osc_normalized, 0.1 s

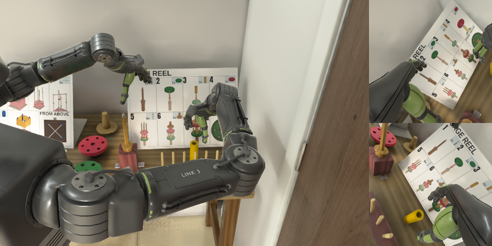R 594 -219 144, -1 0 -100, 57 82 -1, 76, tips 15 1 124, 24 89 125, 6 93 125, -10 40 66, -21 39 60. L 571 -10 264, 0 -3 -100, -100 7 0, 96, tips 15 29 112, 21 -122 114, 4 -122 115, -13 -123 112, -29 -117 93. Base. Camera -232 -503 836, 74 30 -60, 38 -93 1

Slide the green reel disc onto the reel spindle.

[0.000, 0.003, -0.032, 0.000, 0.000, 0.000, -0.23, 0.000, 0.000, 0.000, 0.000, 0.000, 0.000, 0.000, 0.000, 0.000, 0.000, 0.000, 0.000, 0.000, 0.000, 0.000, -0.123, 0.060, -0.003, -0.042, 0.004, -0.080, -1.00, 0.000, 0.000, 0.000, 0.000, -0.009, -0.012, 0.000, -0.009, -0.007, 0.000, 0.000, 0.000, 0.003, 0.014, 0.012, 0.000, 0.000, 0.000]
